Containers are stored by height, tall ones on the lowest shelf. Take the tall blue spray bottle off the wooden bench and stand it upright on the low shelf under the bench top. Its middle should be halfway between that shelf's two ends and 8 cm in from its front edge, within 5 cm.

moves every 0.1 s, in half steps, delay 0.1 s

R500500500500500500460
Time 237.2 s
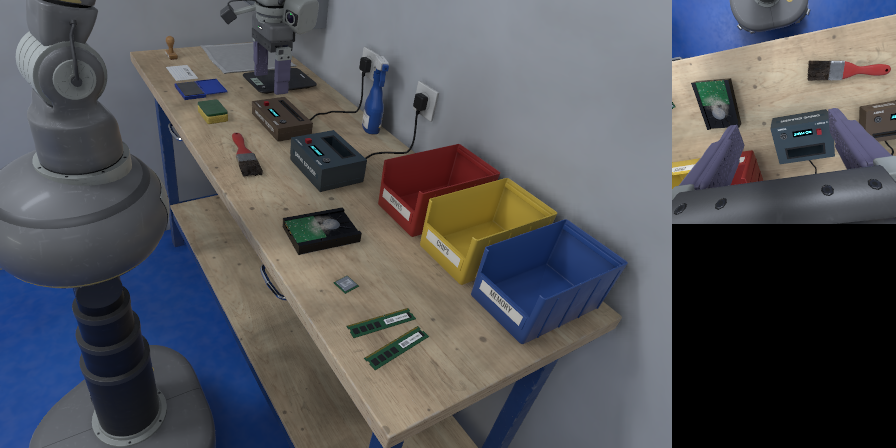C537 R476608509500600500450500587094e417500473

R505504511502500496460
R513510530505500491460
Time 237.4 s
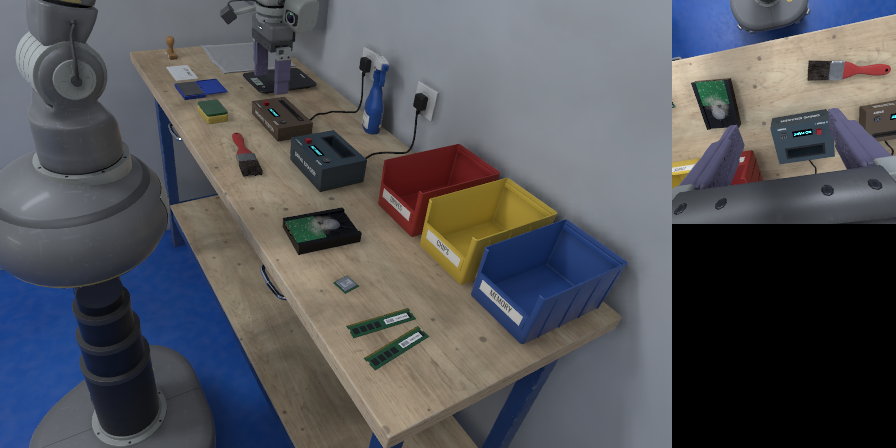C537 R476608509500600500450500587094e417500473

R527520560510500481460
R542530590515500472479
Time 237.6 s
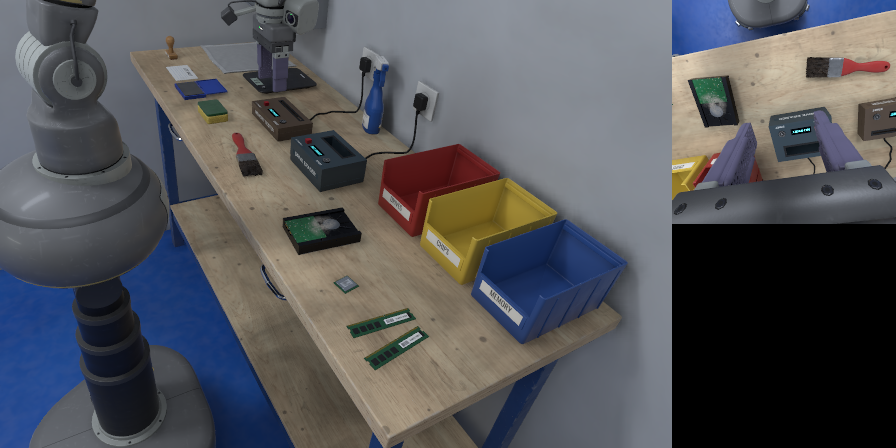C537 R477609511503600501450500587054e417501474

R553538615520500464500
R561540632525500459500
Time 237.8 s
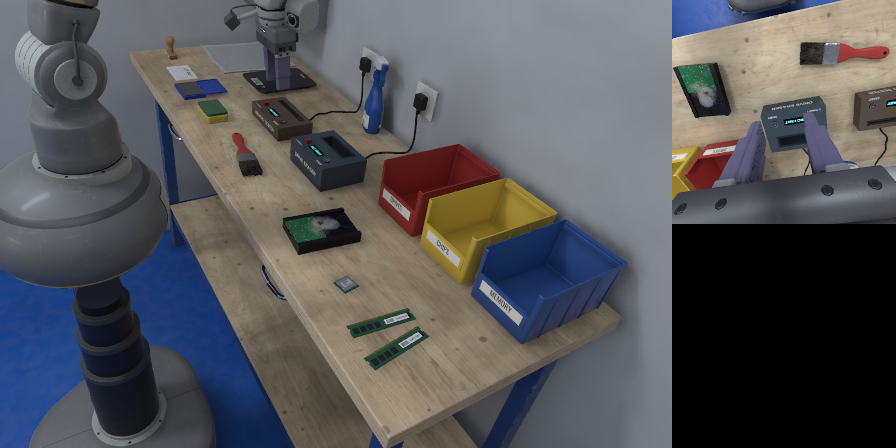C537 R480611518510599505450501587044e419501476

R564542640527498455500
R566542643528498453500
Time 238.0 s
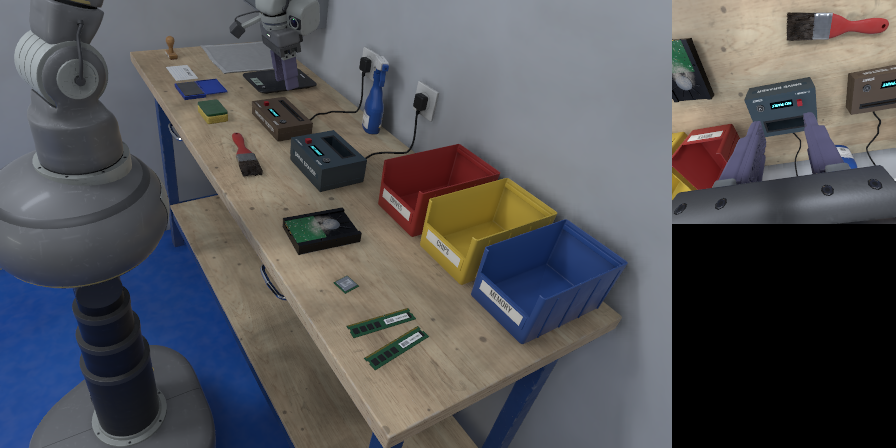C537 R485615528520597511451501587044e421503481

R564542644528498453500
R563542646528500453500
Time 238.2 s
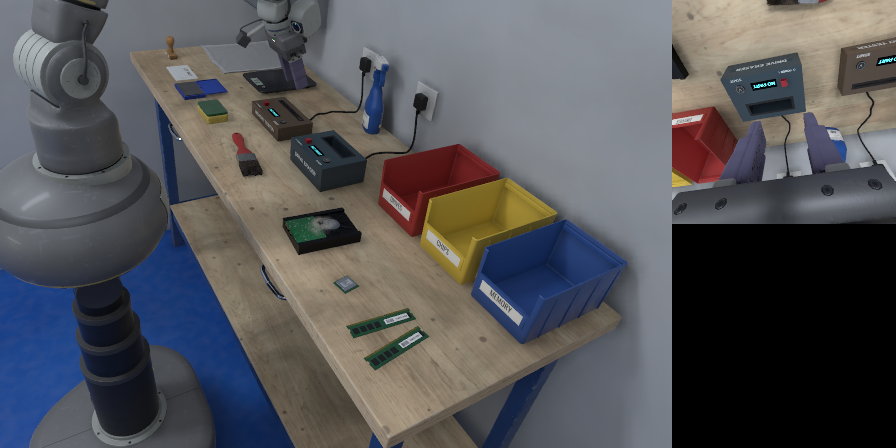C537 R490618539532593518450501587044e422506487

R563542646527502455500
R564540644527506455500
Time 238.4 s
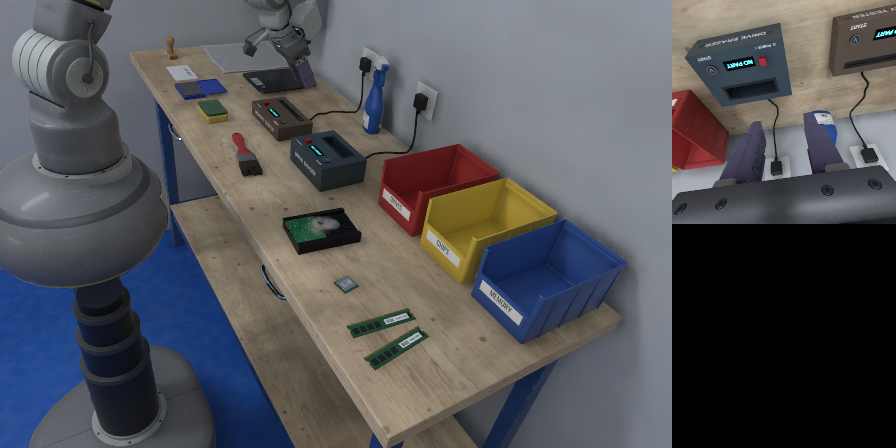C537 R495622550542587524450501587044e423510496

R566540641525512457500
R564538638521520456500
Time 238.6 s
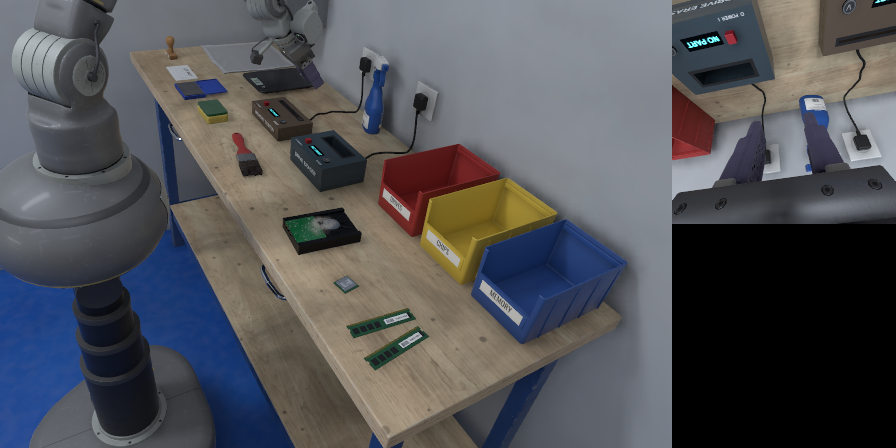C537 R501625561552581528452500588044e421516507

R564538638519526458500
R564536638517530458500
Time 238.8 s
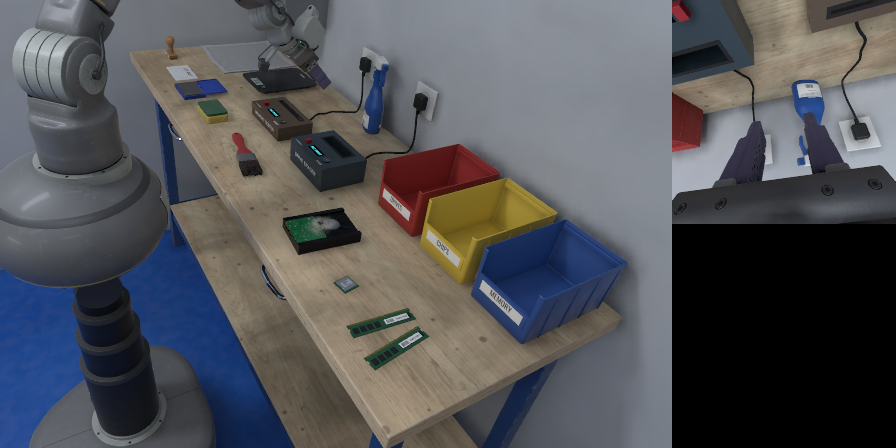C537 R506629571562573529457500590044e417526519

R567532633515532457500
R570530625513532459500
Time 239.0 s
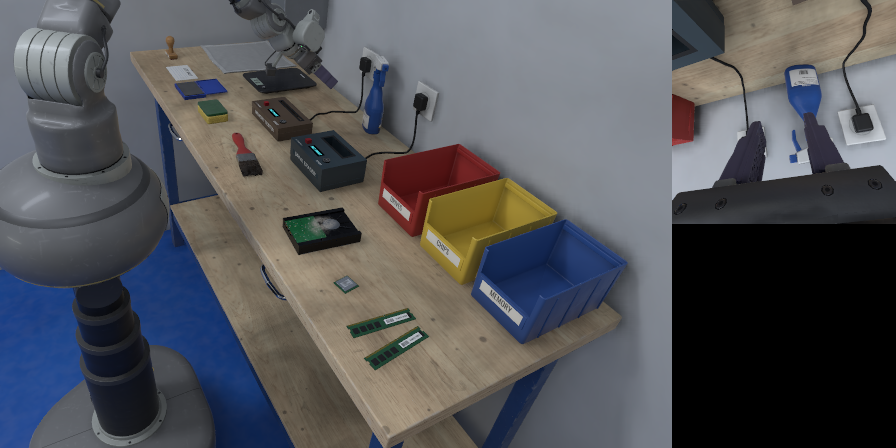C537 R511632581571565526465500594044e410539532

R570530609510524465500
R572532589507514477500
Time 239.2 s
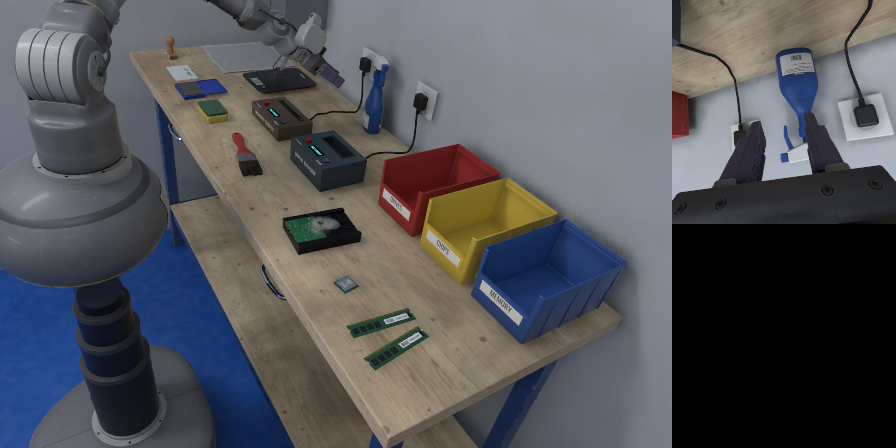C537 R517634590580557521474501597044e405557541

R567530562
R564524538
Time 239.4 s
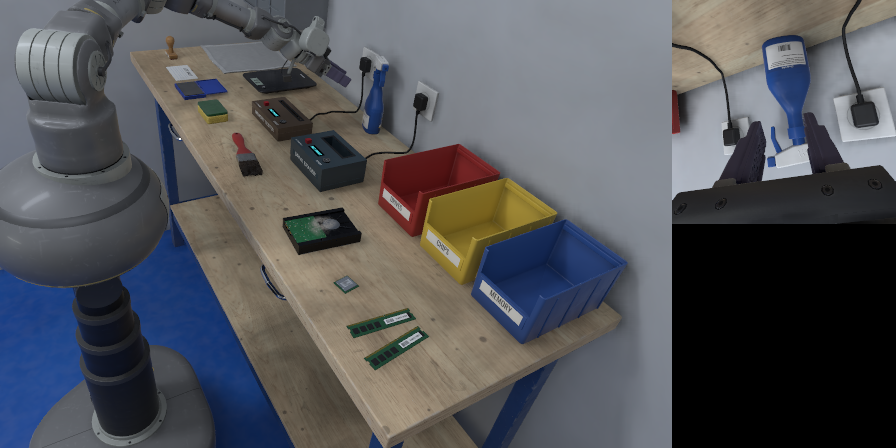C537 R523636597584552519478501597044e405573545

R548516520
hold
